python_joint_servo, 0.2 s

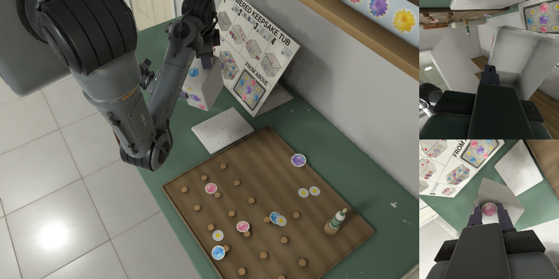R joints 1 -1 -28 119 6 -105 62, 414 -48 268, 23 15 -96, -60 -76 -27, 37. L joints -10 15 -22 80 -47 25 153, 342 -17 141, 38 -92 1, 89 37 28, 2. Torso joints 607. Base. Camera -89 -654 923, 38 45 -81, 76 -66 -1
right.servo_j([0.020, -0.010, -0.493, 2.082, 0.099, -1.825, 1.083])
right.gripper.move(0.037)
left.servo_j([-0.178, 0.264, -0.390, 1.400, -0.820, 0.438, 2.666])
left.gripper.move(0.002)
torso.move(0.607)
base.move(0.000, 0.000, 0.000)

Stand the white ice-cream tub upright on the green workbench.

right.servo_j([0.015, -0.009, -0.495, 2.068, 0.100, -1.804, 1.084])
right.gripper.move(0.034)
left.servo_j([-0.178, 0.264, -0.391, 1.399, -0.820, 0.440, 2.665])
left.gripper.move(0.000)
